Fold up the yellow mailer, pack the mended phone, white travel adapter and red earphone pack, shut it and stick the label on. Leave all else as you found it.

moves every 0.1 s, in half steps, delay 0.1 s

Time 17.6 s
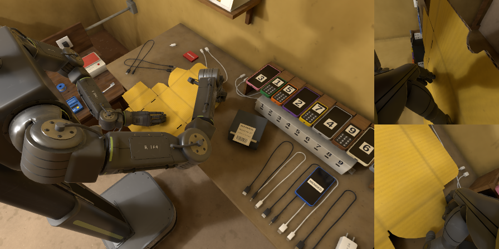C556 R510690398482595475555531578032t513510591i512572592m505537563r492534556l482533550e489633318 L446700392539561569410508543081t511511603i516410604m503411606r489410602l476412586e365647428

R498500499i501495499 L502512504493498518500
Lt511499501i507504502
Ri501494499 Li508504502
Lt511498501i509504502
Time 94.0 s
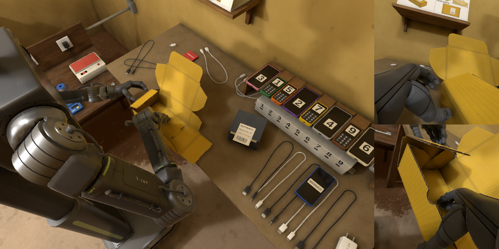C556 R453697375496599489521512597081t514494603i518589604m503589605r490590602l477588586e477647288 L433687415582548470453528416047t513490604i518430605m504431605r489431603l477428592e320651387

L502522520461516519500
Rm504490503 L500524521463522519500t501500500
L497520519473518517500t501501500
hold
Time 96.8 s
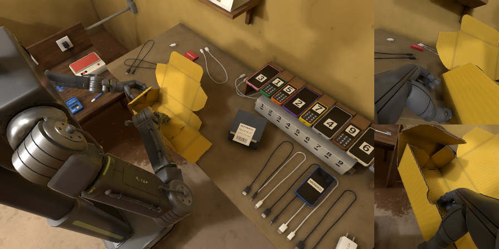C556 R452697375496599489522512597081t513494603i518589604m503589605r490590602l477588586e477647288 L432691417572547449442500418048t513491604i518430605m504431605r489431603l477428592e320642413

hold
hold
hold
Lt501500499
hold
Rm504495503
hold
hold
hold
hold
Lt500500501
hold
hold
hold
Lt501501500
Rm504496504
hold
hold
hold
hold
hold
Lt500501500
hold
Rm504497502
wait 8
Lt501500499
Rm504497503
hold
hold
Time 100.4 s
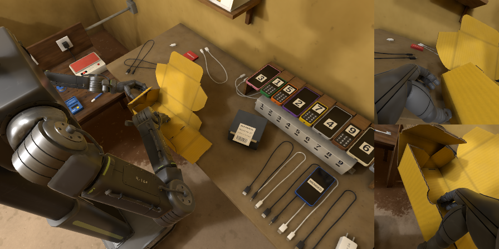C556 R452697375496599488522512597081t513494603i518589604m503590605r490590602l477588586e477647288 L432691417572547449443500418048t513491604i518430605m504431605r489431603l477428592e320642413

hold
Lt500500501
hold
L506502508t500505501i500495500m500495500r500494500l500495499
R497530495 L516502516500502500500t501509500i500493500m500493500r500492500l500494499
L524502525500504500500t501509500
L528502532500506500500t501507499
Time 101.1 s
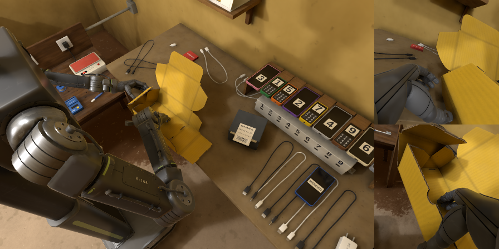C556 R452697375496599488522512597081t513494603i518589604m503590605r490590602l477588586e477647288 L433691419572547449442500419062t512499605i518424605m503425605r489424603l477422591e321642415

R497530495m504497504 L533502535500510500500t501504500
L536502535500514500500t501501500
L541502532500522500500
L544502529500532500500t501498500
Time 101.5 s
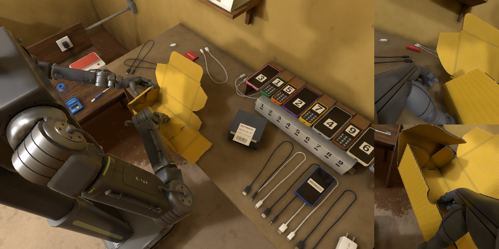C556 R452697375496599489522512597081t513494603i518589604m503590605r490590602l477588586e477647288 L438691423569547445437501422066t513502604i518423605m503424605r489423603l477422591e326640421

L542500522500542500500t501497500
Rm504498503 L534500513500548503500t501496500e577454580
L526500503500550503500e573458566
L519500495500550503500t500497500
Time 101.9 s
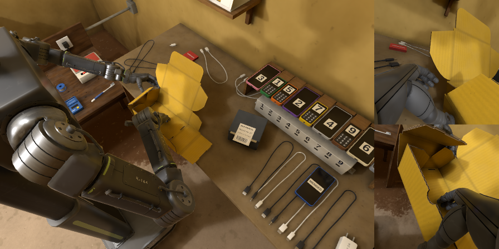C556 R452697375496599489522512597081t513494603i518589604m503589605r490590602l477588586e477647288 L444691425556547431422501437064t513500604i518423605m504424605r489423603l477422591e337635434

L516500490500550503500
Rt501500500 L513500487500548503500
Rt501500500 L505500481500538503500t501498501
L492500478502524501500
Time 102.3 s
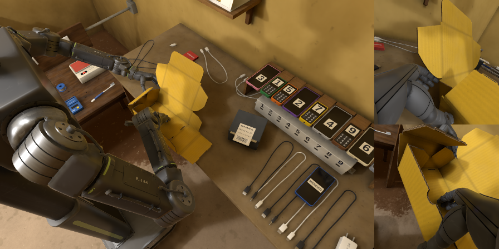C556 R452697375496599489522512597081t513494603i518589604m503589605r490590602l477588586e477648288 L445691422535547419408500460062t512498604i518423605m504424605r489423603l477422591e348630441

Rt499500500 L481498473500512500500
Rm504499502 L475498471
L473498470t501500500
L473500470497496500500t501501500i500502501
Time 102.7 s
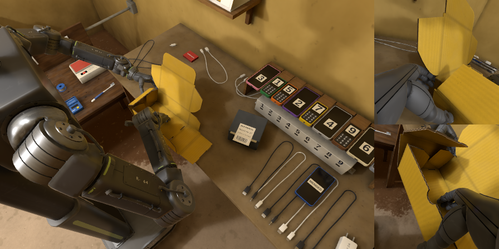C556 R452697375496599489522512597081t514493603i518589604m503589605r490590602l477588586e477648288 L442690418529547417406500467061t512497605i518421605m504424605r489423603l477422591e349629442

L481498473496488499500i500503501
L490500478493474496500i500504501
L498498480491462495500i499503501r500501500l500501500
Rt499500500 L504500483491454495500t501494500i500505500m500503500r500505500l500504501
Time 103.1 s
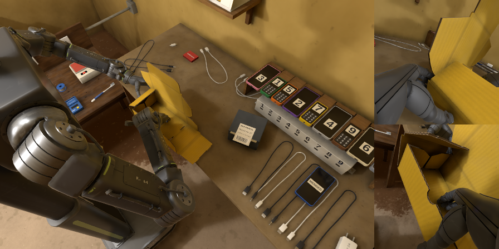C556 R452698375496599489522512597081t514493603i518589604m503590605r490590602l477588586e477648288 L440690414539545419410501457062t512497605i517422606m503423605r489423603l477423591e341630439

L503500487493458496500t501486500i500508500m500505500
Rm504499503 Lt501480499i500511500m500507500
Lt501486500i500508501m500505500r500501500
Lt502490500i500506501l500502500
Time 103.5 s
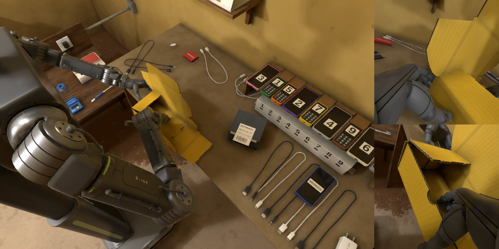C556 R452698375496599489522512597081t513493603i518589604m503589605r490590602l477588586e477648288 L440689413552542426418500443057t510493605i517424606m503424605r489426603l477426592e335635433

Lt503494500i500504500m500504500
Lt503497500i500503500
Lt503499500i500502500m500503500
Lt503500500r500500499
Rm505500503 Li500502500
L504502495500494500500t503501500
L501502496498484499500i500501500m500502500r500501500
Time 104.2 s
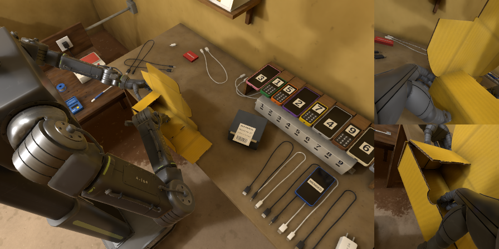C556 R452698375496599489522512597081t513493603i518589604m503589605r490590602l477588586e477648288 L440689413553541426418500442058t510494604i517423606m503424605r489426602l477428592e335635433

L498502496498474499500t503502500
L494502498498464499500
L494500498500458500500
L491502498500456500500
